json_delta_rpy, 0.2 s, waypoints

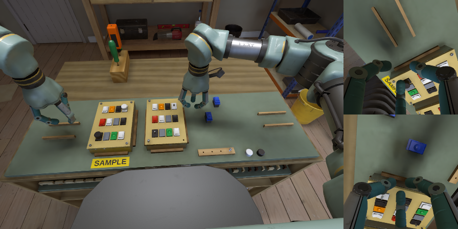R 509 -111 112, 0 0 -100, -97 22 0, 19, tips 0 -18 146, 15 9 146, -15 9 146. L 446 324 148, 0 0 -100, 100 -1 0, 37, tips 0 27 146, 23 -14 147, -23 -14 147. Base. Head -4 52. Camera 101 -4 578, 61 -4 -79, -7 -100 0

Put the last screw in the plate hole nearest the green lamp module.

{"right": {"position": {"x": -61.3, "y": -44.5, "z": -0.2}, "rotation": {"roll": -0.4, "pitch": 0.2, "yaw": -0.7}, "grip": 0.14, "thumb": {"thumb_x": 0.0, "thumb_y": -0.8, "thumb_z": 0.8}, "index": {"index_x": 0.8, "index_y": 0.0, "index_z": 0.8}, "middle": {"middle_x": -0.9, "middle_y": 0.9, "middle_z": 0.8}}, "left": {"position": {"x": 0.0, "y": 0.2, "z": -0.1}, "thumb": {"thumb_x": 0.0, "thumb_y": -0.2, "thumb_z": 0.2}, "index": {"index_x": -0.7, "index_y": 0.5, "index_z": -0.1}, "middle": {"middle_x": 0.1, "middle_y": 0.3, "middle_z": -0.1}}, "base": {"forward": 0.2, "left": 0.1, "turn_left": 0.0}}
